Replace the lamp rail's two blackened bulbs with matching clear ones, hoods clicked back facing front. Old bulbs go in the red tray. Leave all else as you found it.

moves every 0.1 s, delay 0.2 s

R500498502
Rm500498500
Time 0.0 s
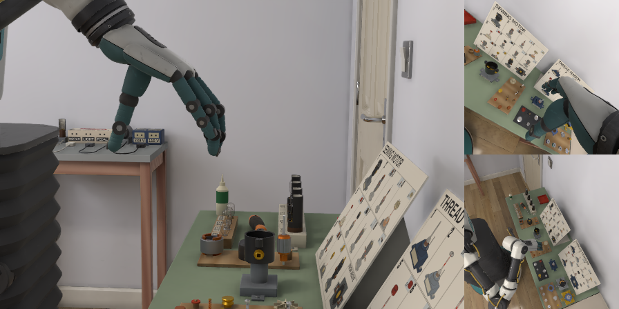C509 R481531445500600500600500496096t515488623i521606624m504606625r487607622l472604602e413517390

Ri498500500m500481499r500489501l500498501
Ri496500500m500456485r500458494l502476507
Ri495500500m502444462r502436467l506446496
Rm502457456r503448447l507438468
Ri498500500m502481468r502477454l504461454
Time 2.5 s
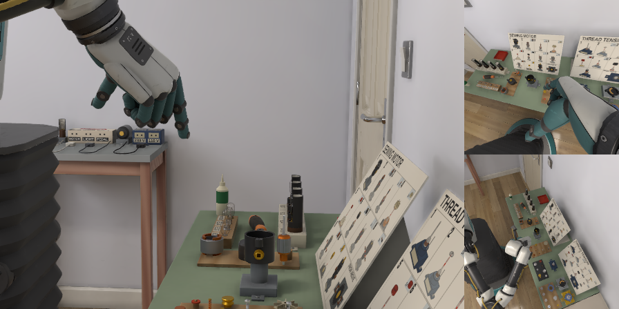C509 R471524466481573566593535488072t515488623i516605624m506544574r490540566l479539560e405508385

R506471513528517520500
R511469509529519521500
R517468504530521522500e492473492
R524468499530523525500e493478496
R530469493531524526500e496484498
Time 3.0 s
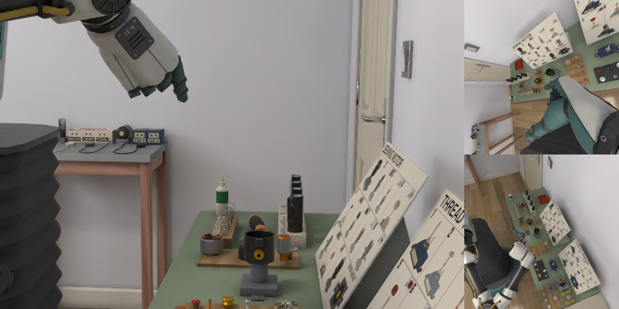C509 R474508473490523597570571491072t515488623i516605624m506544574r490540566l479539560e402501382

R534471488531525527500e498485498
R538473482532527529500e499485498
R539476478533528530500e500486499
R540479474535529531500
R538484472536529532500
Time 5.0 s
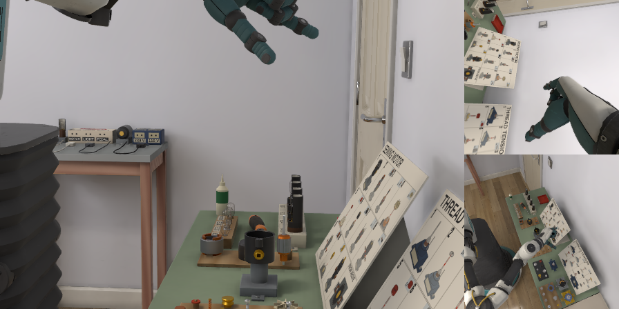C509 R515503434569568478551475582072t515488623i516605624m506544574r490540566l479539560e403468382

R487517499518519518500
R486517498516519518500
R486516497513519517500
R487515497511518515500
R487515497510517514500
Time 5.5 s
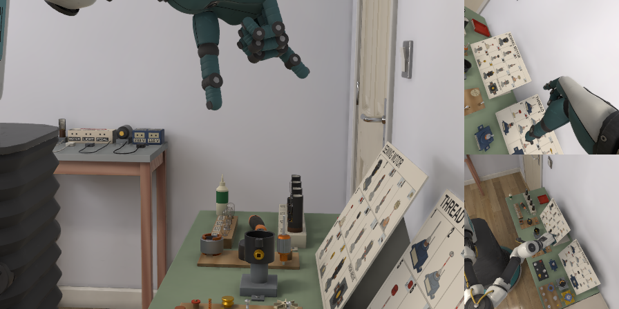C509 R507514433534593487585475547072t515488623i516605624m506544574r490540566l479539560e403464382

R488513496508516513500
R488511496506514511500
R489509497504512509500
R491508497503510508500
R493506498503508506500
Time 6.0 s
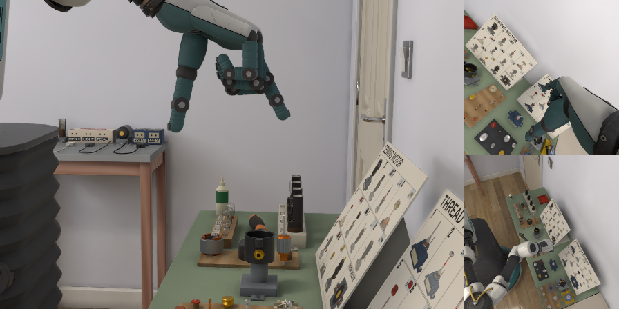C509 R499522430509600497598492517072t515488623i516605624m506544574r490540566l479539560e404460383

R495503499502506504500
R497501500501503503500
R498499501500501501500
hold
hold
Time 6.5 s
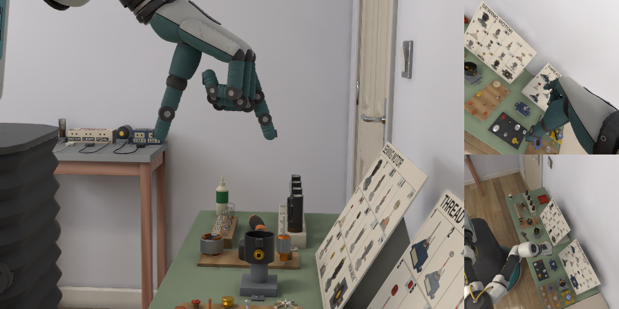C509 R496525429500600500600500505072t515488623i516605624m506544574r490540566l479539560e405458384

hold
hold
R500498502
R500497503
hold
hold
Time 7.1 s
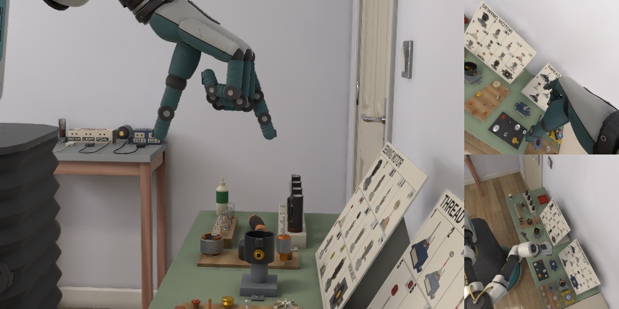C509 R496525429500600500600500505072t515488623i516605624m506544574r490540566l479539560e405459384

hold
B500500501
B500502508
B500506518
R500498503 B499510530
B499513541
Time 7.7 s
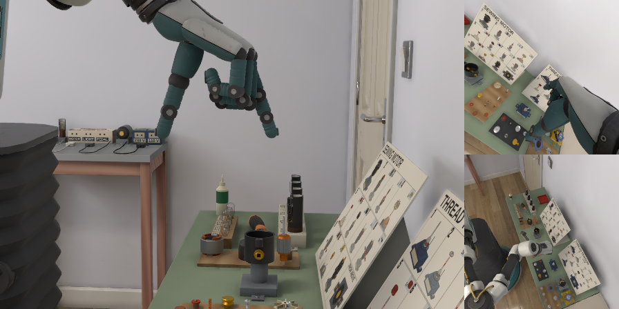C509 R497525432500600500600500507072t515488623i516605624m506544574r490540566l479539560e406458385

B498516551
B498518558
B498520565
B498522572
B497523574
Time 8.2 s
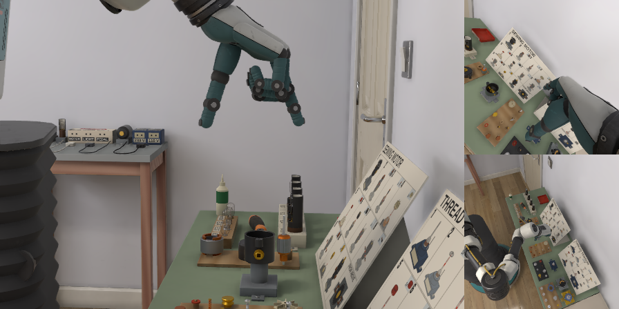C509 R508525462500600500597500525072t515488623i516605624m506544574r490540566l479539560e425457397

B497524577
B497524577
B497523576
B497522572
B498521568
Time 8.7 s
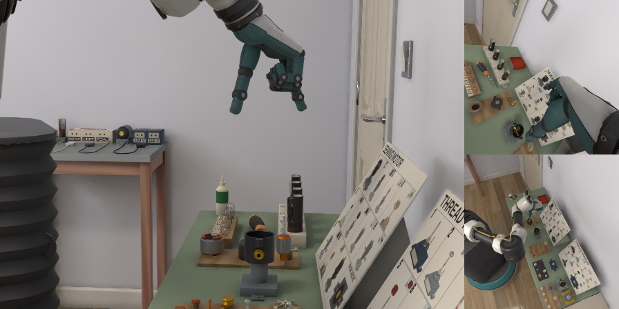C509 R515525511500600500586500551072t515488623i516605624m506544574r490540566l479539560e453458425

B498519561
B498516553
B499514544
B499510533
B499507521
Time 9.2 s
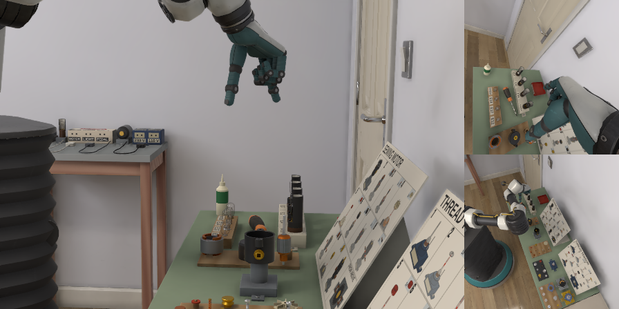C509 R509525551500600500571500570072t515488623i516605624m506544574r490540566l479539560e470458454

B500503511
hold
hold
hold
hold
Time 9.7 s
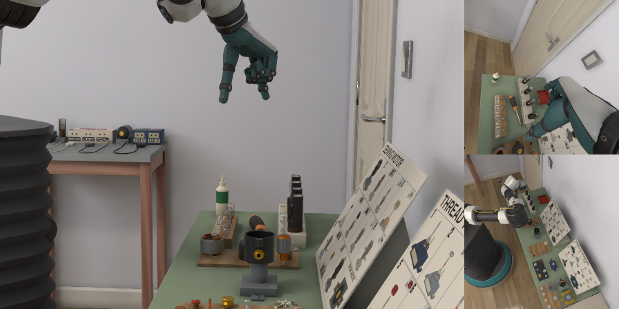C509 R507525560500600500567500574072t515488623i516605624m506544574r490540566l479539560e474458464

hold
R499498501
R503498499500500499500
R507498497
R511498494500499498500
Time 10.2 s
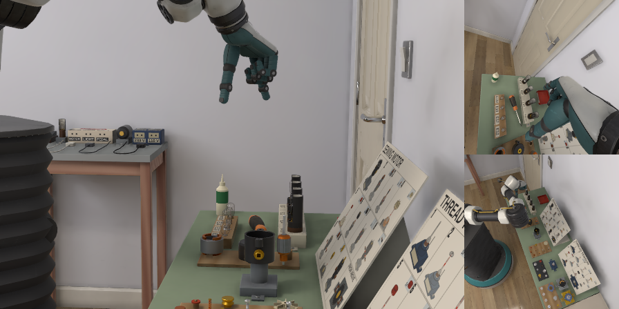C509 R507525560500600500567500574072t515488623i516605624m506544574r490540566l479539560e474458464

R515498492499498497500
R517500490499497497500
R519502488498497497500
R519504488498496498500
R519507488498495498500
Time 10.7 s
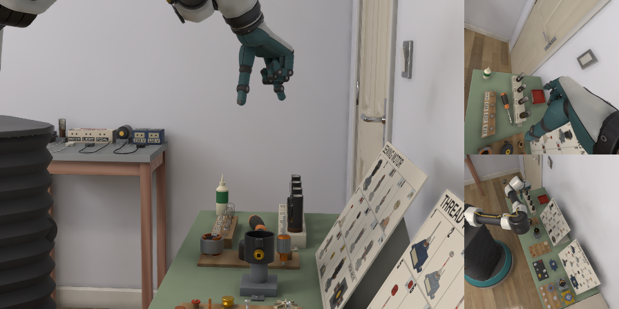C509 R515525556504600499565498576072t515488623i516605624m506544574r490540566l479539560e474468460

R516511489498494499500
R513514491498492500500e498551502
R510516494498491501500e497551507
R507518498499489502500e498547511
R504519501499488502500
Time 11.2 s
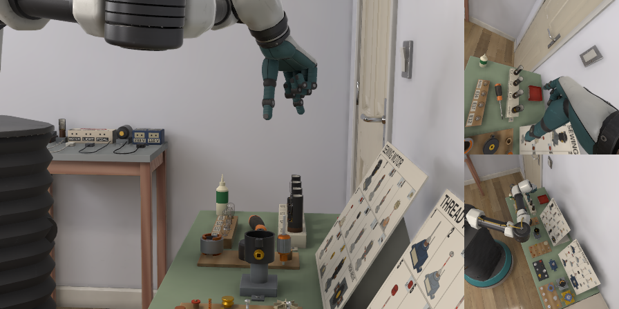C509 R524531549505600497555500583072t515488623i516605624m506544574r490540566l479539560e473491458

R501518504500488502500
R498517507501487502500
R496515509501488502500
R495512510501489502500
R495509509501491501500
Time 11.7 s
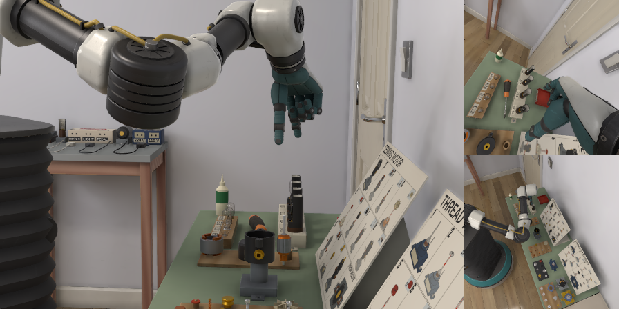C509 R526542551502600498535501594072t515488623i516605624m506544574r490540566l479539560e472514466

R496506506501494500500
R497503504501496500500
hold
hold
hold
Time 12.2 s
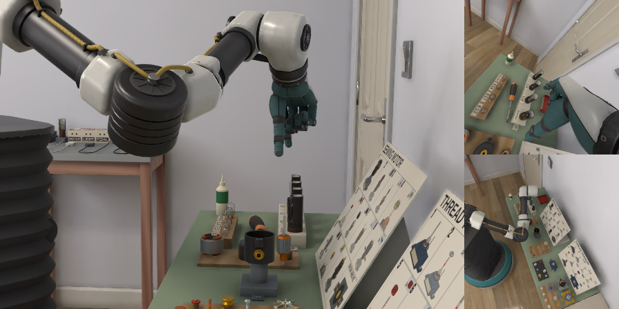C509 R524547554500600500522500597072t515488623i516605624m506544574r490540566l479539560e471523473

hold
R503506499t500503501i500497501
R507515498t500512501i499489501
R511524497i499489501
R512529497t500513500i500487500
R508525498t500511500i500488500
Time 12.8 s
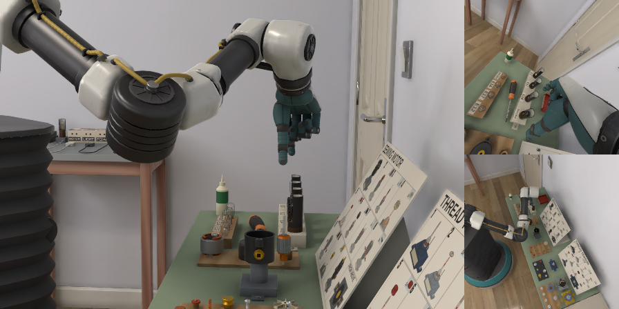C509 R527552554500600500523500597061t515495625i515598625m506544574r490540566l479539560e471526474

R503518499t500513500i500487500
R500508499t500514500i500487500
R499502500t500512500i500489500
Rt500509500i500495500
Rt500502500i500496500
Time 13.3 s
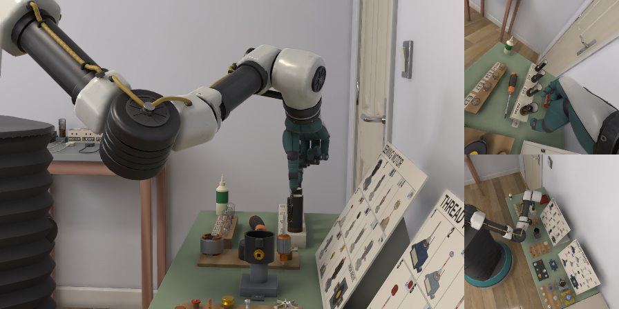C509 R530562553500600500522500597032t515514624i515579625m506544574r490540566l479539560e468532478

Rt500502500
Ri500496500l500500499
Rt501511498i501488498m500500498r500501498l500500498
Rt500504499i500496499m500500499r500500499l500500499
Rt500499500i500502500m500500501r500500501l500500501
Rr500500501l500500501
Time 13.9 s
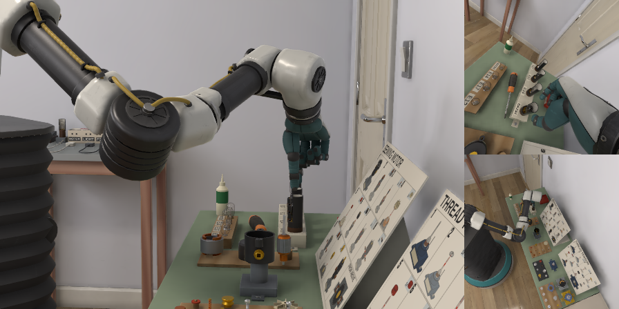C509 R530562553500600500523500597021t515521624i515571625m506544574r490540566l479539559e468532478

R499500500m500500501
R499506500
R499513501
R499517501500499500500
R499517501
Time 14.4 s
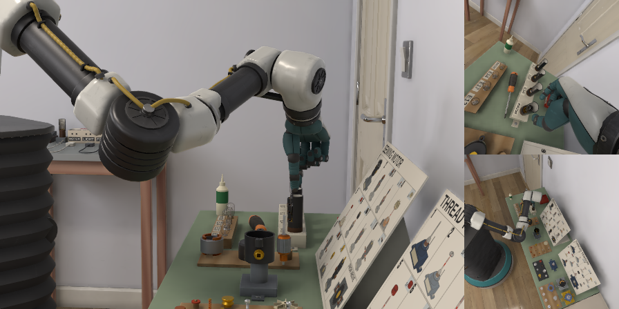C509 R530564553500600500523500597022t515521624i516572625m506543574r490540566l479539560e468533479

R499515500
R498512500
R498507500
R499501500
hold
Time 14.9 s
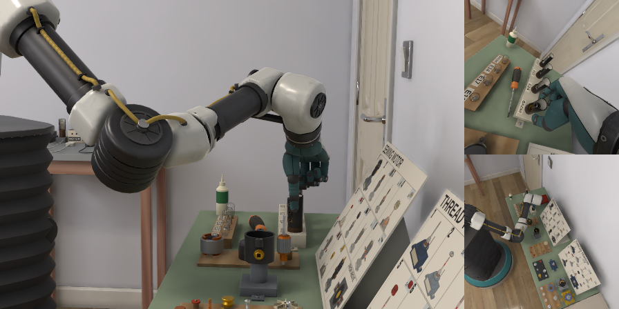C509 R530573553500600500522500598022t515521624i516572625m506543574r490540566l479539560e465538482

hold
Rt500505500i500497500
hold
hold
Rt500504500i500497500
Ri499497500
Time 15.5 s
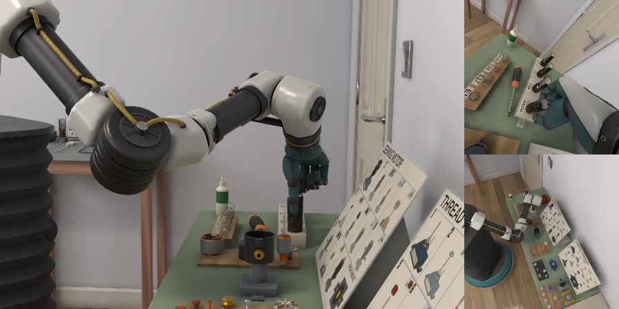C509 R530574553500600500522500598017t515525624i516570625m506543574r490540566l479539560e464538482

Rt499503500i499497500
Rt500503500i500496500
Rt500504500i500496500
Rt500503499
Rt501509497i501491497m500500497r500500498l500500498
Rt501515495i502484495r500500497l501500497
Rt501516495m500500497
Ri502484496m500500497r500500497l501501497
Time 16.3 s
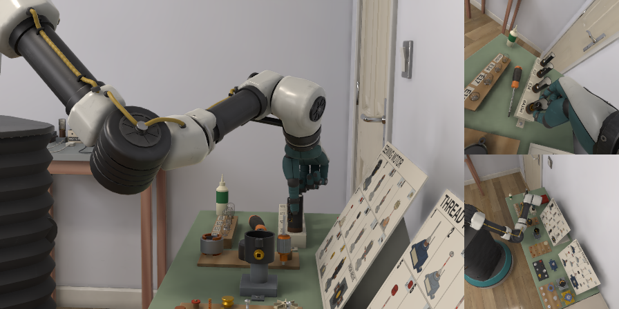C509 R530574553500600500522500598012t515529624i515567625m506543574r490540566l478539559e464538482

R498496499m500500497r500500497
R498495497m500500497l500500498
R498495496i503484495m500500497r500500497l500500498
R499495496
Rm500500497r500501497l500501498
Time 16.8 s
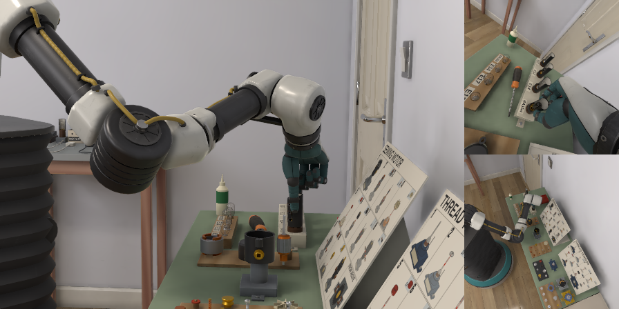C509 R530573553500600500522500598010t515530624i515566625m506544569r490540561l479540555e465537481

hold
Rm500500497r500501498l500501498
hold
R498498500
R499495502t502513497i502485496m500501499r499501499
R500490504t501512497i501486496
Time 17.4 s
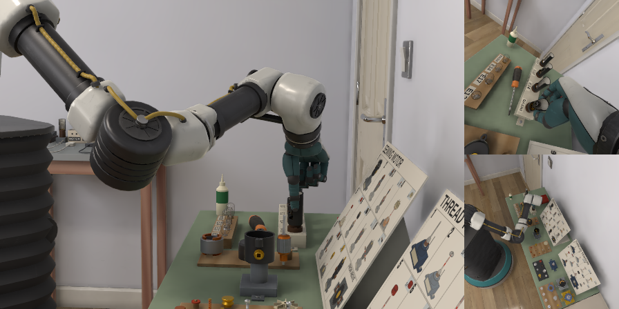C509 R530572552500600500522500598010t515530624i516567625m506544564r490541557l478541552e465536479

R500480504
R498473502i502487496m500501500r500502499
R494473502500498500500t501512497
R488480503500495500500i502488497
R477488506500489500500
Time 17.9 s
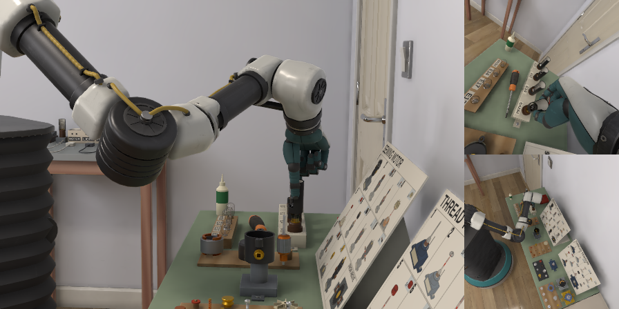C509 R530565553500600500522500598011t515529624i515566625m506545563r490542556l478541551e467534479

R466495509500484500500
R463500511500482500500
R465504510500482500500
R474514508500487501500
R484525505500493501500
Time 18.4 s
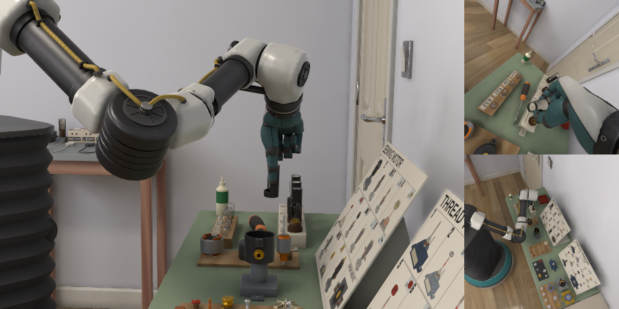C509 R517560557500600500500500600012t515529624i515566625m506545563r490543556l478541551e467533477

R492534502500497500500
R497537500
R499530500
R499520500
R499511500
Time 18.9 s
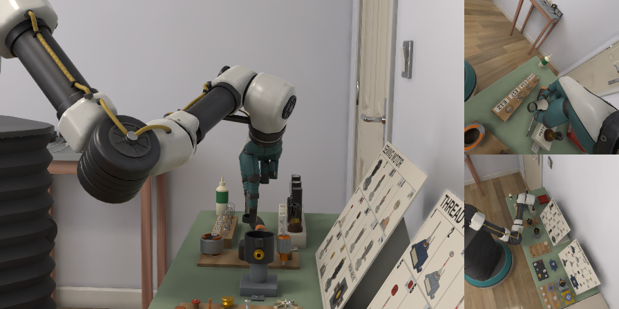C509 R510575559500600500486500599012t515529624i515566625m506545563r490543556l478541551e460542482

R499507500
hold
R499500500
hold
hold
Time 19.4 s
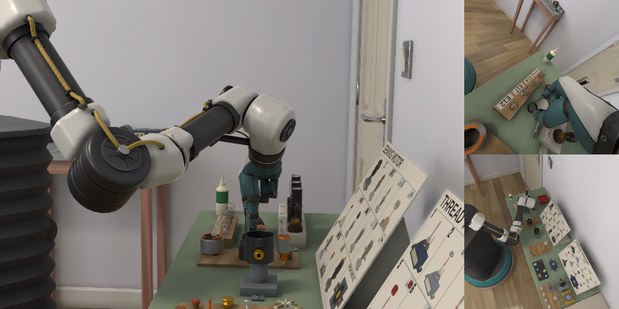C509 R510582559500600500486500599011t515529624i515566625m506545563r490543556l478541551e457546484

R499498500
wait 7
Rt501510498i502488497
R499499500t501505499i501494499
R499500500t500499500i500501500
Rt500498500i500502500
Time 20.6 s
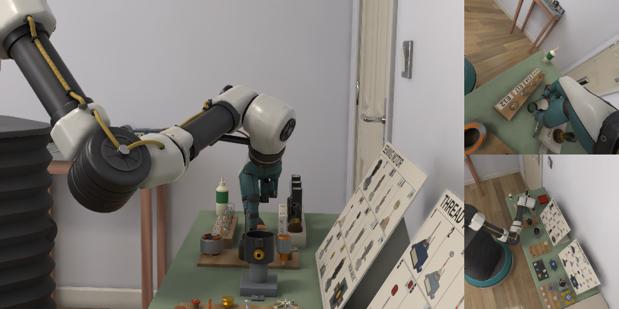C509 R510582559500600500486500599012t515529624i515566625m506545563r490543556l478541551e457546484

R499498500t500496500i500504500
R499488500t500493500i500506500m500499503r500498502l500499502
R499475500t500493500m500500506r500499504l501497503
R499462501i500502500m500500506r500498507l501498505
R500456501t500498500m500500506
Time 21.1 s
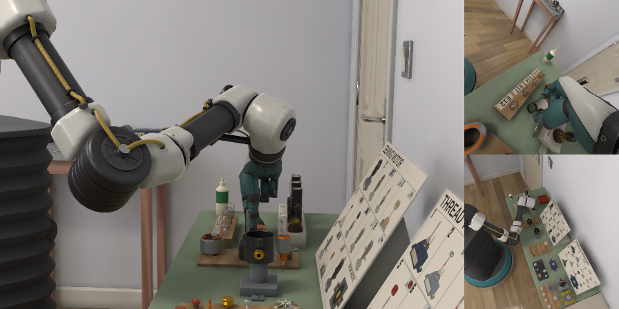C509 R510581559500600500487500599018t515525624i515571626m506545563r490543556l478541552e457545483

R502460503500501500500m500499505r500500504
R505469508500503500500m500499504r500500502l500500502
R512481516500506500500m500499503r500500502
R520491525500510500500l500500502
R529497535500513500500r500500502
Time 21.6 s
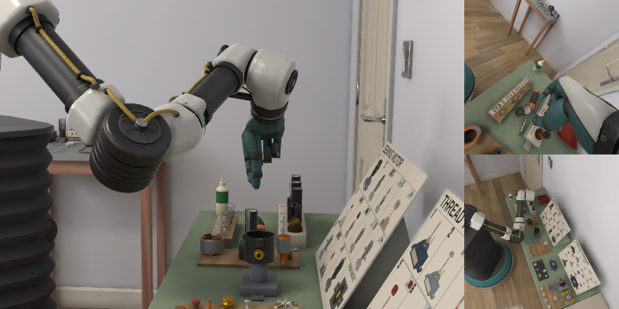C509 R511562561501600500488500599023t515520624i515573626m506544572r490541563l479539557e465537481

R533498540500515500500r500499501l500500502
R532499540500515500500r500499501
R527500533500513499500
R519505523500510499500
R511512514500506499500
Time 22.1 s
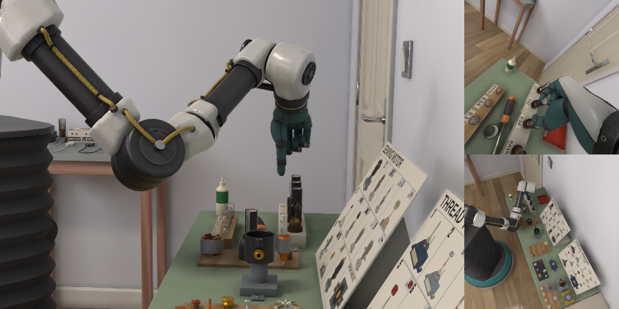C509 R527560578499600500512500599023t515520624i515573626m506543574r490540566l478539560e467544514

R505519506
R501523502
R499523500
R499518500
R499510500
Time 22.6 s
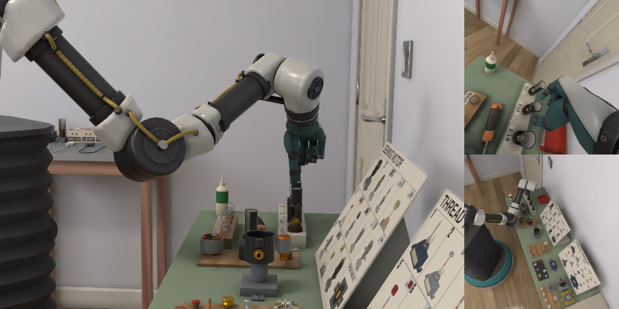C509 R533568586499600500522500598023t515520624i515573626m506543574r490540566l478539560e465545524

hold
hold
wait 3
R499498499
hold
hold
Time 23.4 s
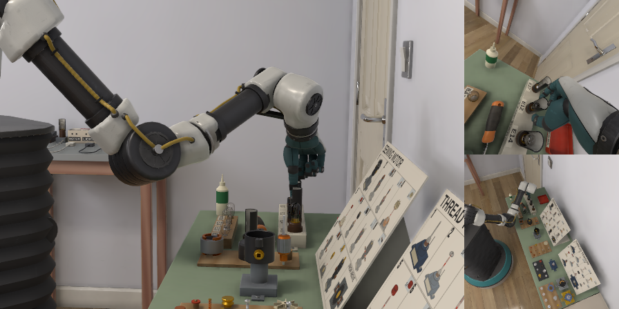C509 R533574586500600500522500598023t515520624i515573626m506543574r490540566l478539560e464546524

hold
Rt500504500i500495500
hold
Rt500504500i500494500
Rt500504500i500494500
Ri500499499
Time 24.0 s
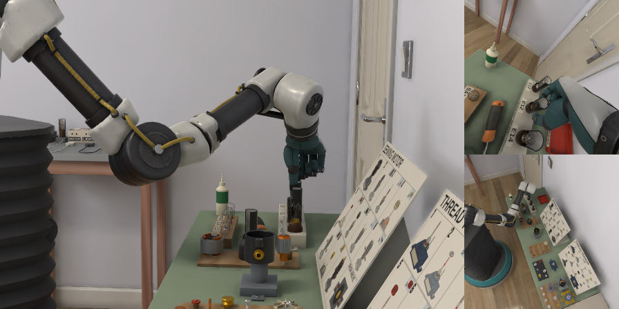C509 R533574585500600500522500598018t515524624i515569626m506543574r490540566l478539560e464546523

Rt500503500i500499499
Rt500504500
Ri500501500
Rt500504500
Rt500502500i500497500
Rt500508498i501491498m500500498r500500498l501500498
Rt501514496i502484496m500500497r500500497
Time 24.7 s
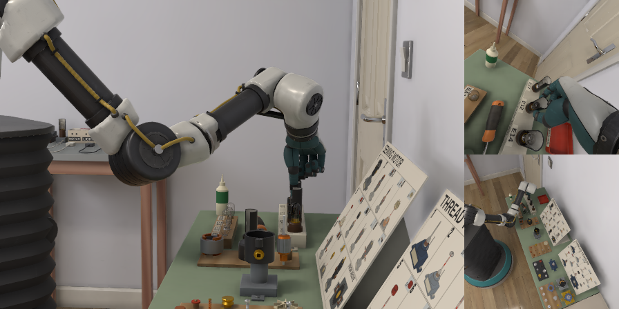C509 R533574585500600500522500598012t516529624i515569625m506543574r490540566l478539560e464546523

R498497500t501516495i502484495m500500497l501501497
R498495498t502516495i502483496m500500497r500500497l501501497
R498494497m500500497r500500497
R498495496m500500497l500500498
R498496497t500510497i501488497m500500497r500500497l500500498
Rt501511496i502486496m500500497l500500498
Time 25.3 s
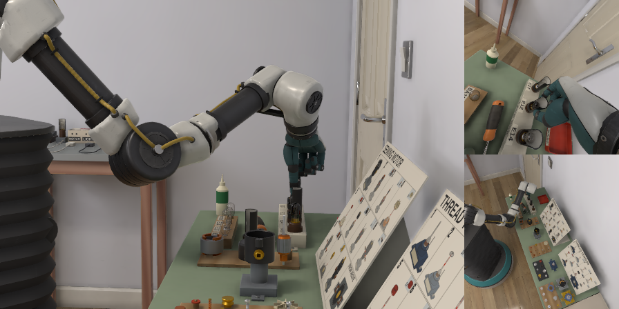C509 R533573585500600501522500598009t516531624i515567626m506543569r490540561l479540556e464546523

Rt500513496i502485496m500500497r500501497l500501498
Rt501515495i503483495m500500497l500501498
Rt501516495r500501498l500501498
R499497500t500514496i502485496m500501498
R500493503i502486496r499501499l500501499
R499486504t501513496m500501499l500501499
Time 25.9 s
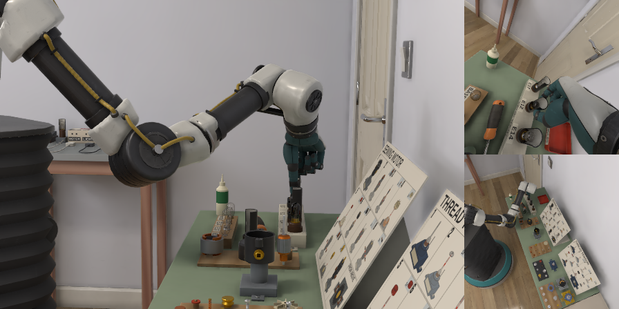C509 R533572584500600501522499598010t516531624i515567625m507543564r490541558l478541552e464546522

R499478503t500508498i501491498m500501499
R497475503t500505499i501495499r500501499
R492479507m500500501r500501500l501499501
R483487514m500499502r500500501
R474493522r500500502l501499502
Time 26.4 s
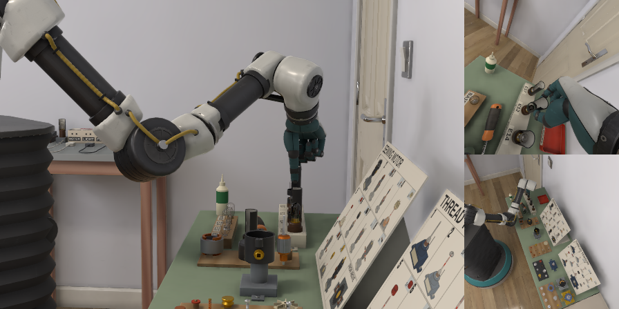C509 R533565586500600500522500598011t515530624i515567625m507545563r490542556l478542551e466544524

R469498527
R469500527
R474507522
R483518514500499500500i500495499m500500501
R491528507
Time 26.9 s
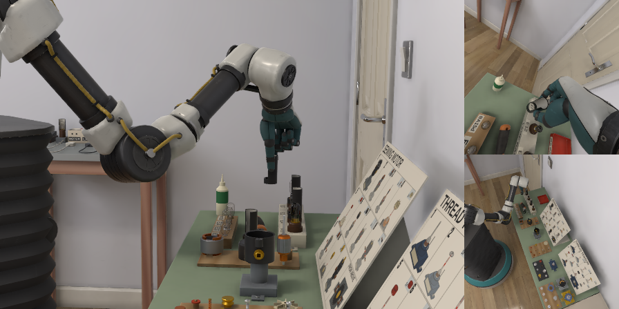C509 R520562597500600500522500598011t515530624i516567625m507544564r490542558l479541553e457548535

R496535502
R498532501
R498522500
R499513500
R499509500
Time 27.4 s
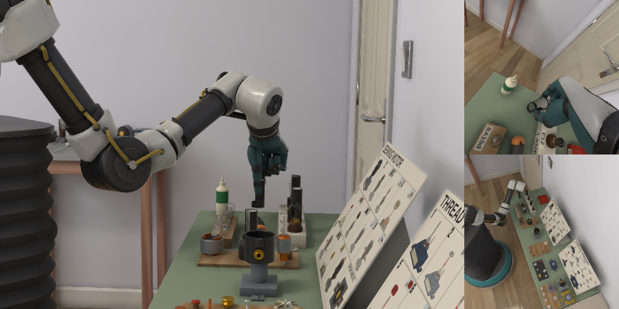C509 R516577601499600500521500598011t515530624i515568625m507544565r490542558l479541553e450553537

R499505500
hold
R499499500
hold
hold
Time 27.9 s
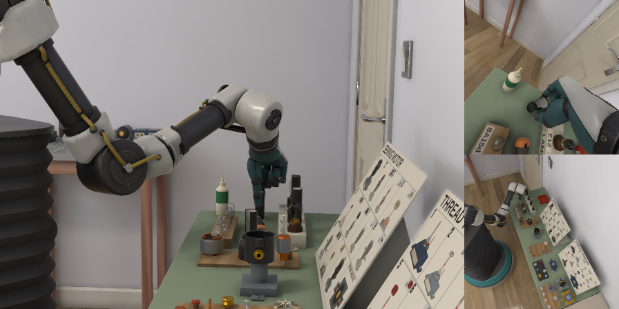C509 R516583601500600500521500598011t515530624i515568625m507544565r490542558l479541553e448553536

Rt500503499i500497499
R499499500500501500500t500499500i500499500
Rt500498500i500502500
R498497500t500496500i500504500
R498488500t500492500i500507500m500500502r500500502l500500502
R499478500500499499500i500505500m500499505r500499504l500499504
R500466500i500502500m500500506r500499504
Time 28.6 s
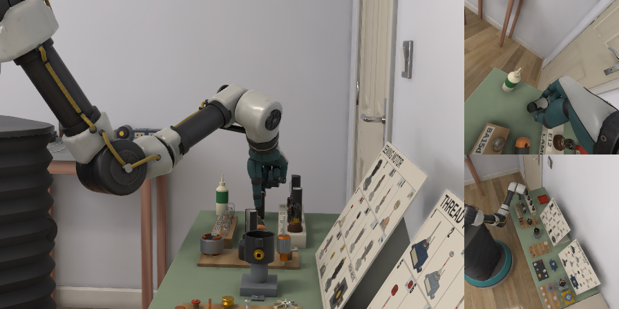C509 R515582601499600500522500598014t515528624i515570625m507544565r490542558l479541553e448553536

R499460499499501500500i500499500m500500506r500499504l500499504
R502462497500504500500r500499503l501499503
R505470495500509500500m500500503r500499503
R511481490500517500500
R515490485500523500500
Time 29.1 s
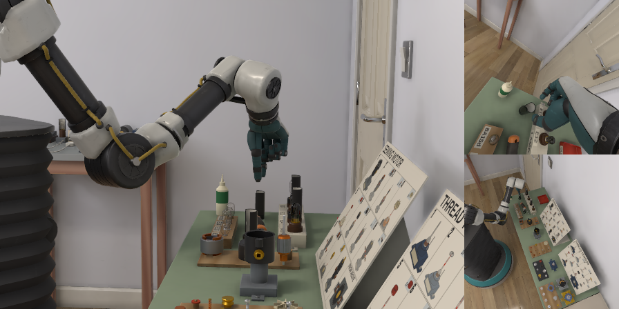C509 R516566601500600500523500597023t515521624i515574625m507544573r490541564l478539558e452551538

R519494481500529500500r500500501
R522494479500534500500
R522494479500534500500
R520495481499531500500
R515495486499524499500
